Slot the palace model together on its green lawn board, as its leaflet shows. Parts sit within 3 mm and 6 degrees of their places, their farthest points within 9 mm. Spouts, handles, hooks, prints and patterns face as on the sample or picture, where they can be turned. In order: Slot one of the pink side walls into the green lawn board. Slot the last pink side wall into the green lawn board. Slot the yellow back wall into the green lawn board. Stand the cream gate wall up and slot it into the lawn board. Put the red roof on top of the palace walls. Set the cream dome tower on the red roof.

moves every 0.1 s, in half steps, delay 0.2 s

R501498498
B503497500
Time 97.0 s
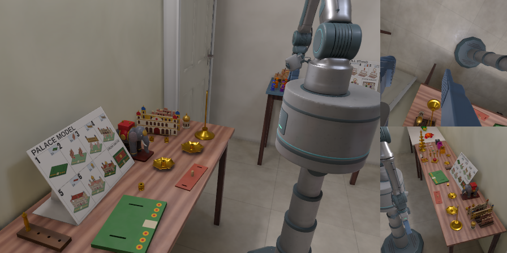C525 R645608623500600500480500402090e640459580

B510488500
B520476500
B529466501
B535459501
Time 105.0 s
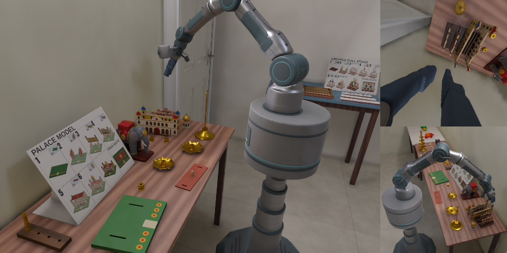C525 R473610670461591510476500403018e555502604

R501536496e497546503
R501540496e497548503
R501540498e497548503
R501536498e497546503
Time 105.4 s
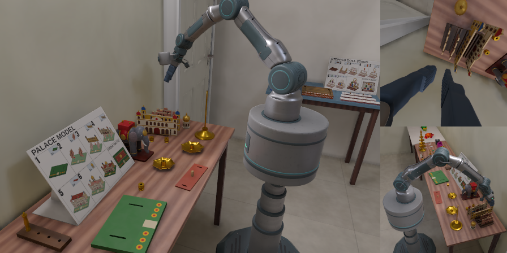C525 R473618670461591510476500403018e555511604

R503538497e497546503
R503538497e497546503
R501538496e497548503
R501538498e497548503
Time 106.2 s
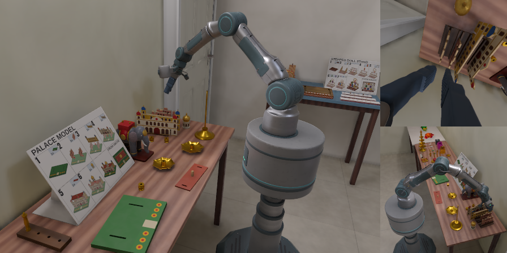C525 R473636670461591510476500403018e555528604

R501538496e497546503
R501536498e497546503
R503536497e497546501
R503536499e497546501
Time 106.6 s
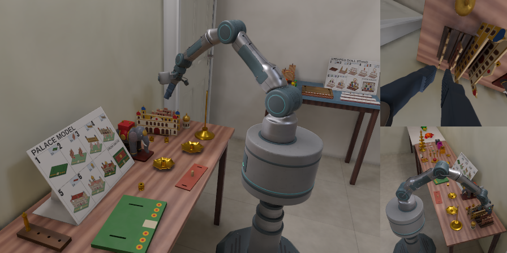C525 R473645670461591510476500403018e555537604

R501532498e499544502
R501524498e500540500
R501518496e500530500
R503510497e497520501
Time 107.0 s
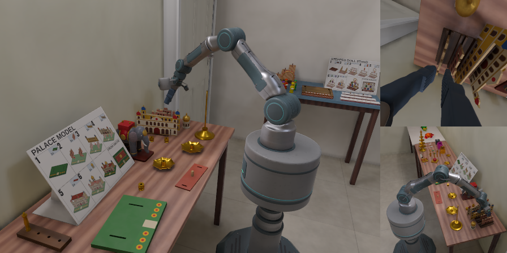C525 R473653670461591510476500403018e555546604

hold
hold
R501502498
R499520502500502500500
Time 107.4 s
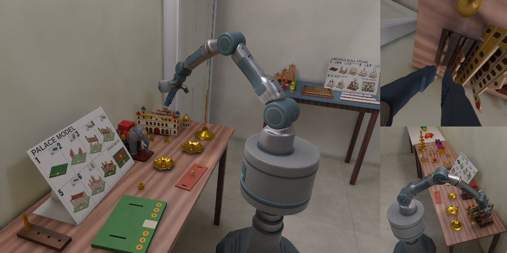C525 R473656670461591510476501403018e556549604

R497538508502504501500
R490550509
R484552509500502500500
R485540507
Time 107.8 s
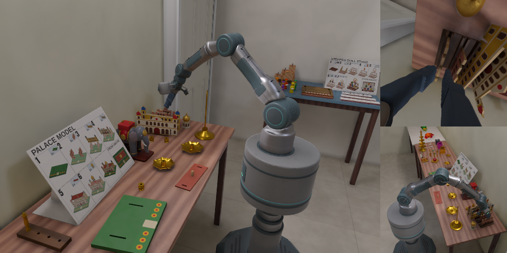C525 R473660671461591511474501403018e555551605

R492524505
R497506501
R502500501
hold
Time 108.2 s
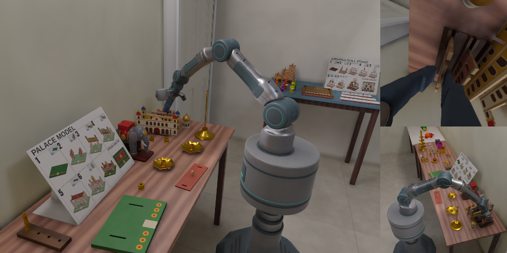C525 R469669674461591511474501404018e551558608

R503498499500500500482
hold
hold
hold
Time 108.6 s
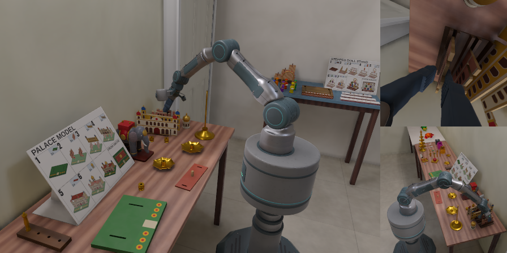C525 R470669674461591511474501404017e551559609

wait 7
R501496498
hold
hold
hold
R503466497
R501432496
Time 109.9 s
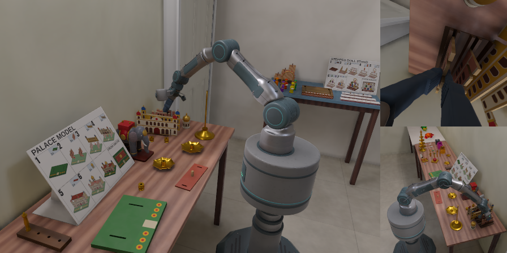C525 R469669674461591511474501404005e551559609

R502400494
R500390487
R499382478
R498384470
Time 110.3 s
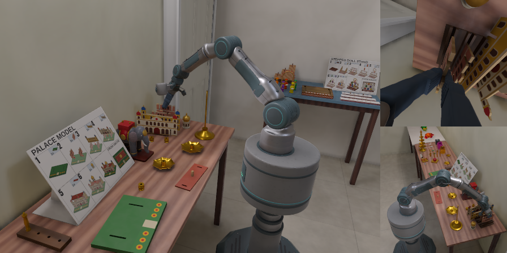C525 R470658673461591511473501404005e553553606

R498390459
R497396445
R496404430500498500500
R495414420
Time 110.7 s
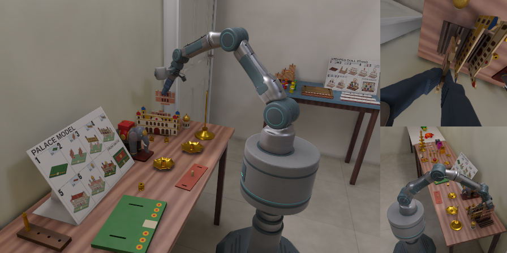C525 R469634668461591512473501404005e559542598

R495428409
R494440400
R492452393
R492464388
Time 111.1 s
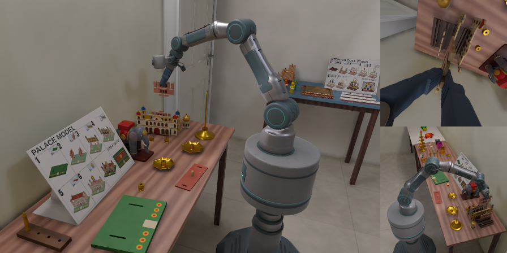C525 R468616652461591512474501403005e564532585

R491476384
R492482382500498500500
R492490382
R494496383498498499500
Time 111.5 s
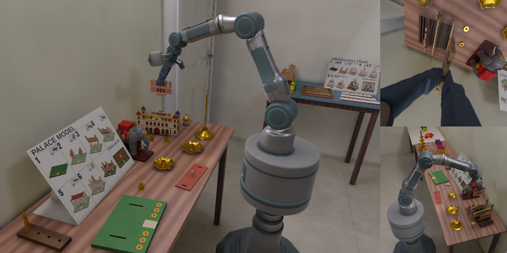C525 R466609629461591512474501403005e569525573

R494502383
R494506383
R492512382
R491516384
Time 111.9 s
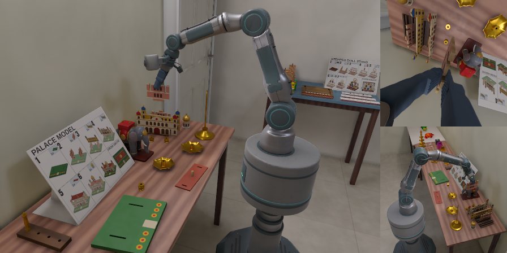C525 R464608604461591512475501403005e573521562

R493518385
R493518385499498502500
R495522385
R493522387498498499500
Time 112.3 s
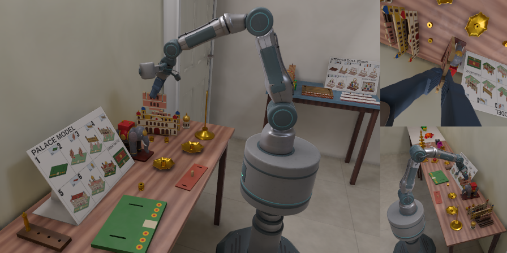C525 R462612580461591512475501403005e575519555

R493524387498498499500
R492524388
R495524387
R495522387498498499500
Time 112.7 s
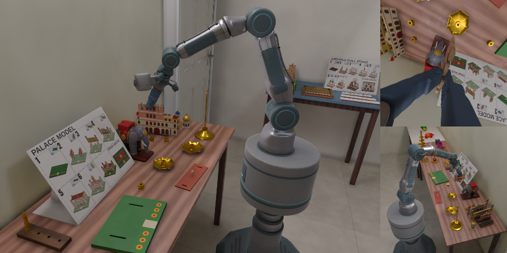C525 R460617556461591511475501403005e573520548

R495524387
R494524389
R493526391499498502500
R492524393
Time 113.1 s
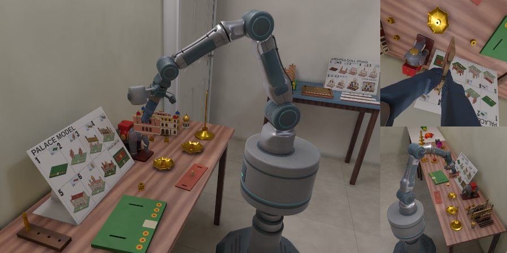C525 R459623531461591511476501403005e568522540

R495528398
R495530402
R496536407498498499500
R494538411
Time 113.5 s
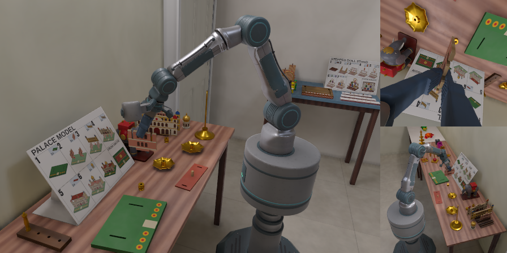C525 R457629508461591511477502403005e562526530

R494542417
R496546424
R499552434
R498556442
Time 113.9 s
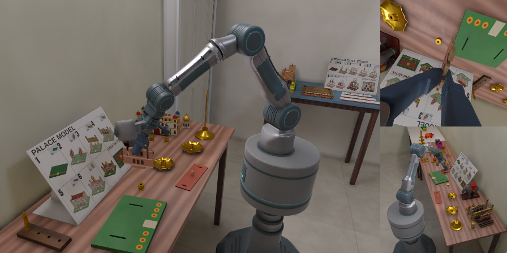C525 R455638489461592511477502403005e555533520

R498558452499498502500
R499562461
R501562475
R502558484
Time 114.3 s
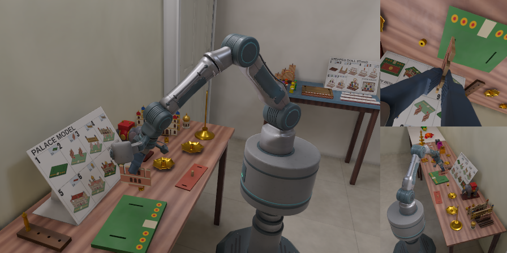C525 R454650476461591510478502403005e550541511

R503542492
R503526499
R502510501
hold
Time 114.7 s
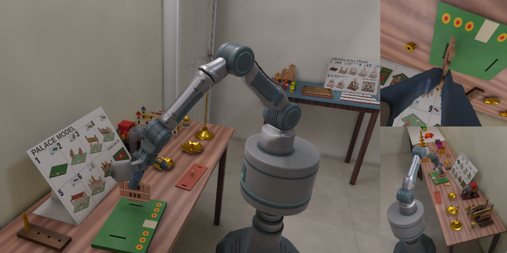C525 R454662472461591510478501402005e545548506

hold
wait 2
R503496503
R502496505
R502496505
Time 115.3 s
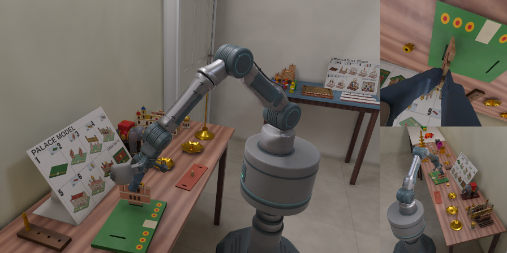C525 R454664471460591510478501402005e545549506

hold
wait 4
R502500505498500499500
R502504507
R502504507497500501500
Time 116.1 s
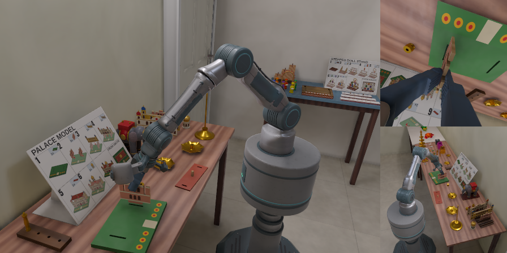C525 R454664472460591510478501402005e545548506

R502504505497500501500
hold
R501498503
hold
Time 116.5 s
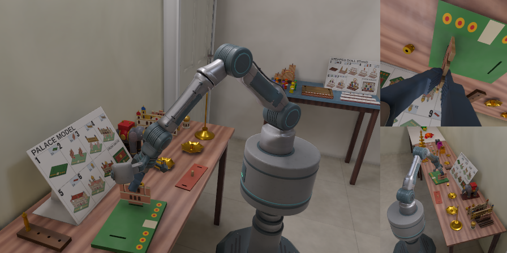C525 R454665473460591508478499402005e544548507

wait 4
R504500501
R504504501
R502508501500498500500
R502508501
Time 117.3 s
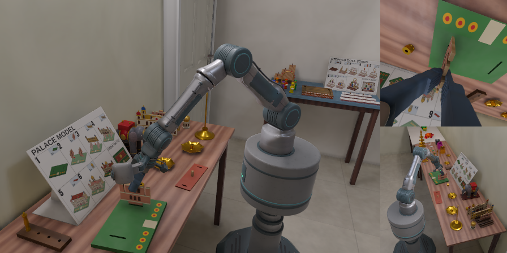C525 R454666473460591508478499402005e544549507

R501508503
R503508503
R503510503
R504514501
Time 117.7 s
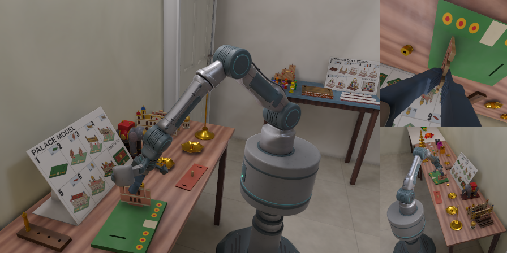C525 R454668473460591508479499402005e543550506

R501518503
R501520503
R503520503
R503520503
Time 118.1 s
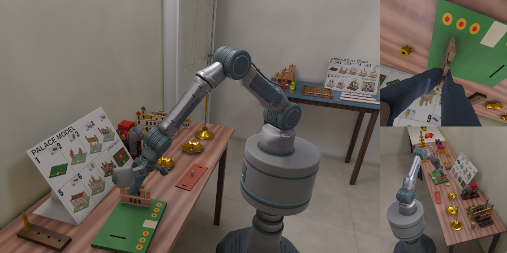C525 R454669473460591508479499402005e543550506

hold
hold
R503514503499500497500
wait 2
R501506503
R502498501498500499512
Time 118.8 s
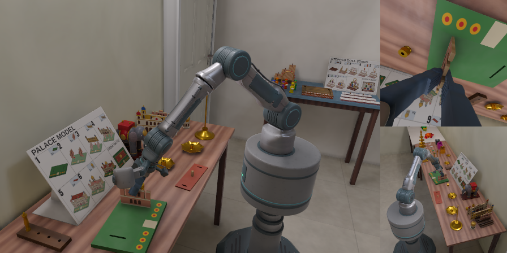C525 R454670473460591508479499402005e543551506

R502496501
hold
hold
R504494501500500500500
hold
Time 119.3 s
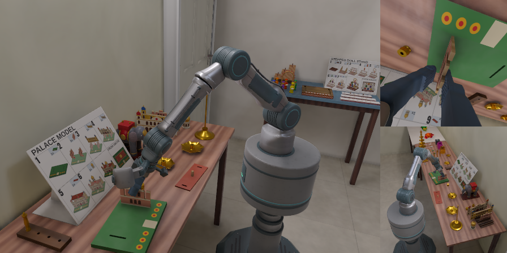C525 R454670473460591507479499402018e543550506

hold
hold
R501470498
R503440499
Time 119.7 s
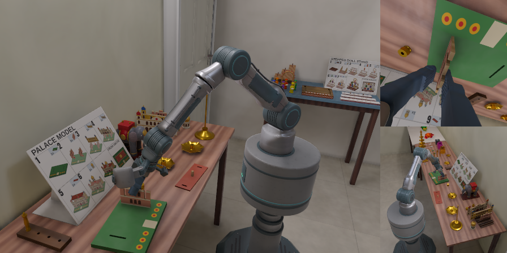C525 R454670473460591507479499402018e543550506

R508420518
R517426547
R526444575
R533466595
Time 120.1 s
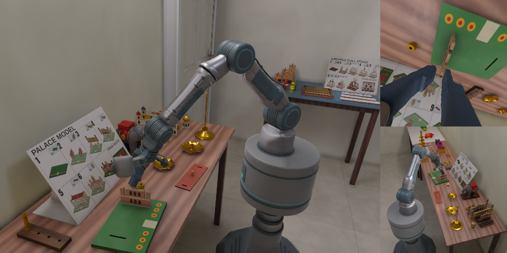C525 R455658475460591507479499402018e547545509

R536480605
R535486607501502498500
R535488607
R536490605
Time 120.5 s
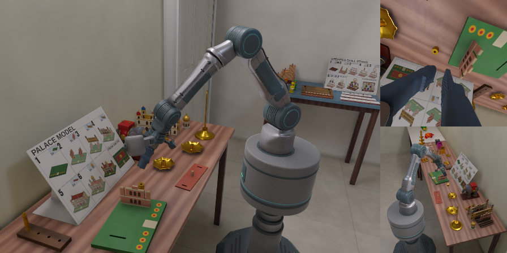C525 R461652495460591507479498402018e554534520

R538490606502502501500
R537492607
R535492607
R531492607501502498500
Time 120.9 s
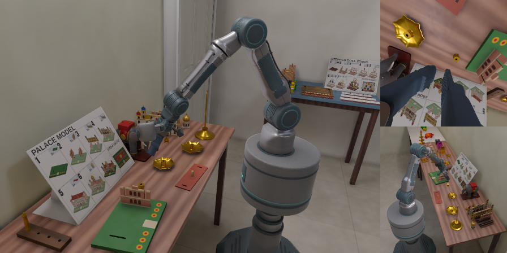C525 R468650517460591507478498402018e560527531

R528492608
R526492610
R523492611502502501500
R520492609
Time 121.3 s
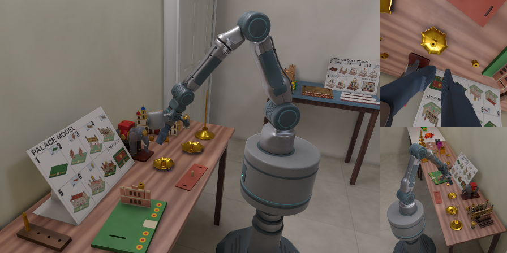C525 R474649540460591507478498402018e566523541

R517494611
R513492611503502499500
R510492612
R506492611
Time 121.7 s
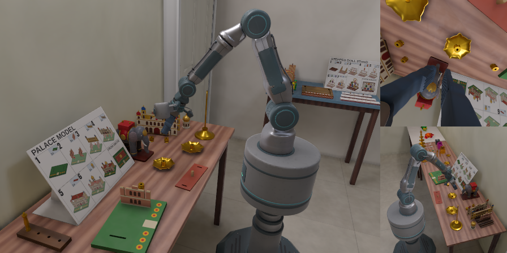C525 R478648563460591508477498403018e569521550

R502492611500502500500
R500492611
R498492610
R494494611
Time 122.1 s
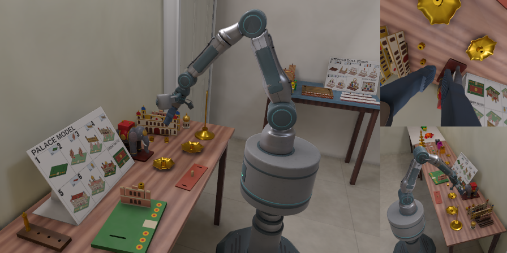C525 R478647586460591508476498403018e570522559

R492494610
R488494608503502499500
R487494604
R486496601502502501500
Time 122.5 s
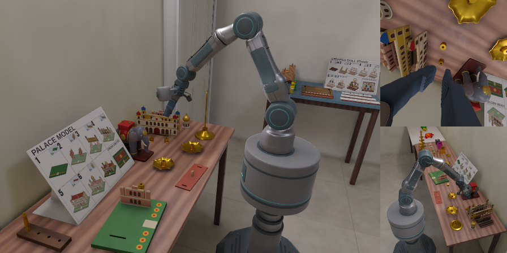C525 R477646610461592508476498403018e567525569

R487496600
R488498598
R488502591
R487506587502502501500
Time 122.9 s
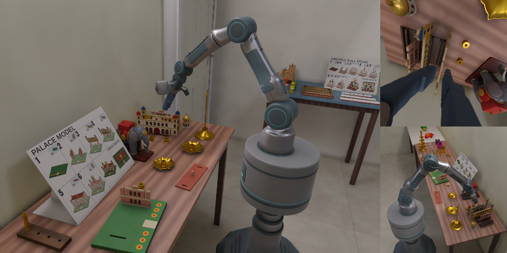C525 R473646635461592509475499403018e561532583

R489510583
R491516578
R491524565
R492530550
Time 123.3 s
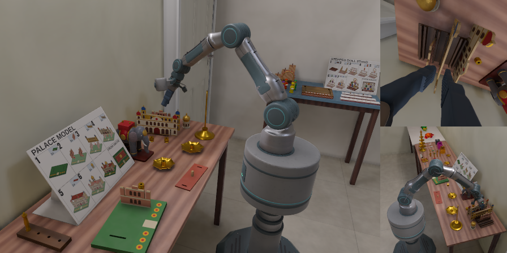C525 R471648651461592509475499403018e558538591

R497528531
R500520513
hold
R501500496
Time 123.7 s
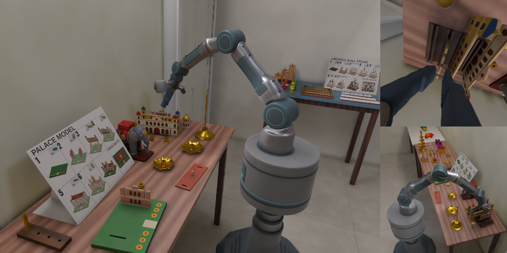C525 R469654661461592509474499403018e555546598

hold
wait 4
R502498494
hold
hold
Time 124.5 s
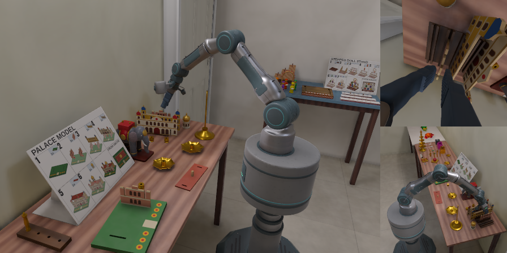C525 R469655661461592510474499403018e554546599

hold
R492516499502500501500
R482538502
R477556504502502501500
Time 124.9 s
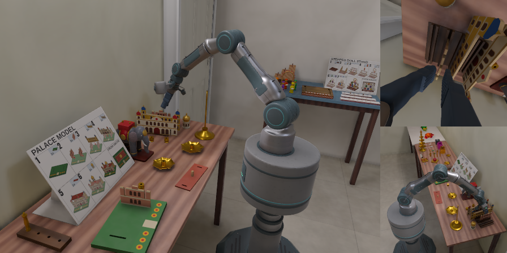C525 R469655660461592510474499403018e554546599

R478554509
R485540507
R492524505
R497508503
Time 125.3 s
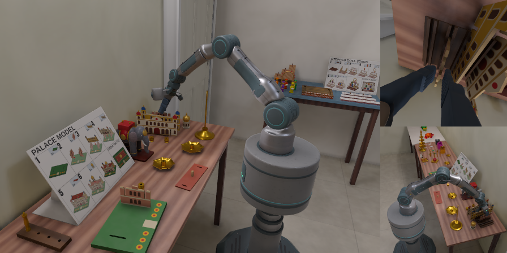C525 R464666661461591511473500404018e549553602

hold
hold
R503498497500500500482
hold
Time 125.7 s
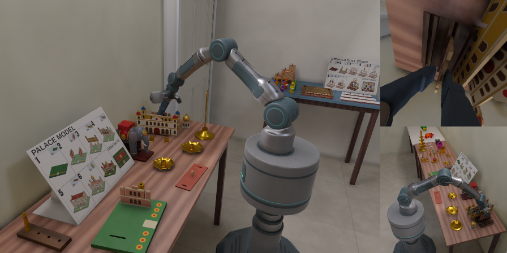C525 R463669663461591511473500404018e547556603

hold
R501496498
hold
hold
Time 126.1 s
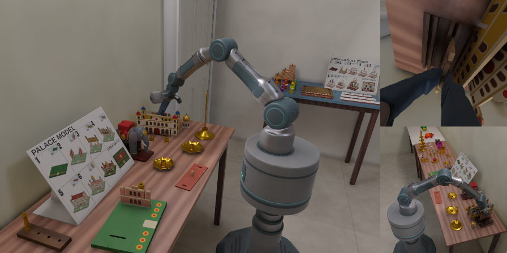C525 R463669663461591511474500404005e547557603

hold
hold
hold
R501462496
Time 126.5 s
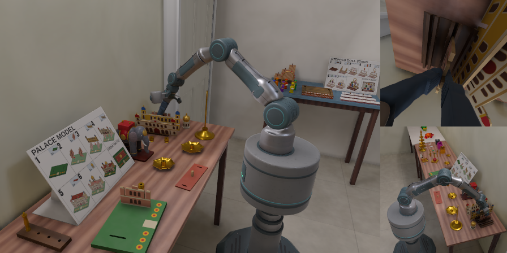C525 R463669663461591511474500404005e547557603

R501424496
R502390490
R500380483
R498374471
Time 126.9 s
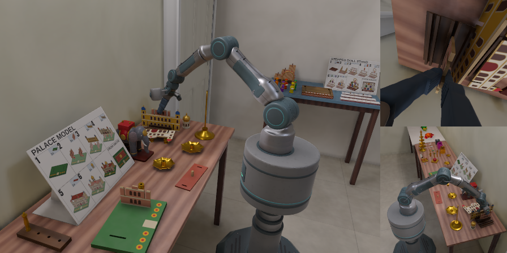C525 R463662662461591511473500404005e549553601

R499378457
R498386442500498500500
R496396428
R494408412
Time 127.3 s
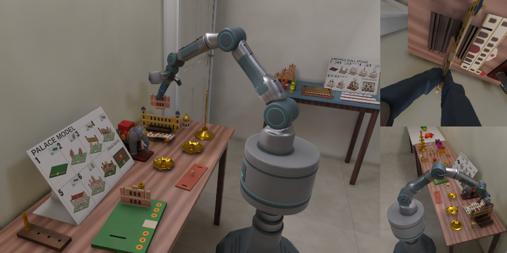C525 R462637657461591511473500404005e556541593

R493420402
R493434391
R492446382
R492460378
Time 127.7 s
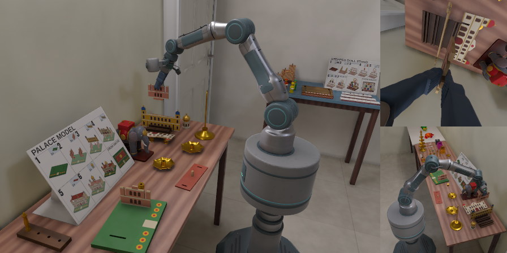C525 R461618640460591511474501403005e562531581

R490470375498498499500
R491480373
R491486373500498500500
R494494372500498500500
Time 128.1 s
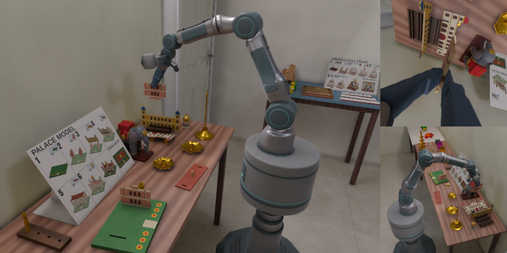C525 R459609615460591511474501403005e567524568

R492500371
R491504373
R491508373
R493512374498498499500
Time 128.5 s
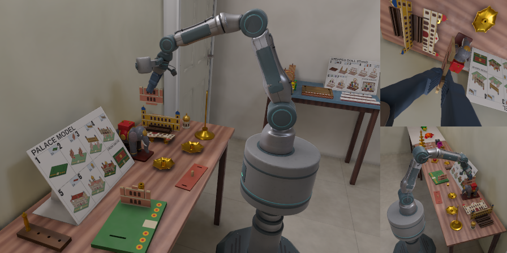C525 R457608588461591511475501403005e571521558

R493514374
R492518376
R492520376
R492522376
